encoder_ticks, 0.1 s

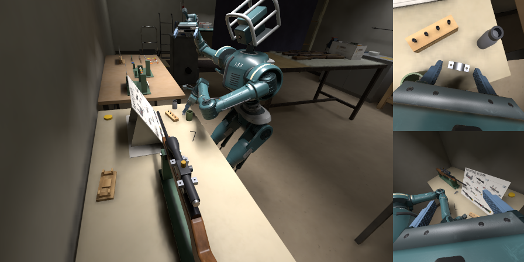R joints 76 84 -24 121 -47 65 -4, 343 -219 472, 46 81 -36, 85 -52 -8, 110. L joints 66 -1 -92 107 -141 90 79, 345 -136 40, 42 -23 -88, -47 -88 0, 74. Torso joints 332. Base. Camera 699 972 629, -31 -77 -55, -94 33 7
2909,3001,1770,3424,1515,2790,2000,110,2800,2032,1000,3269,438,3073,2943,74,332,0,0,2048

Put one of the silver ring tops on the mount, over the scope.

2909,3001,1770,3424,1515,2789,2000,110,2785,2026,982,3235,419,3043,2936,74,332,0,0,2048
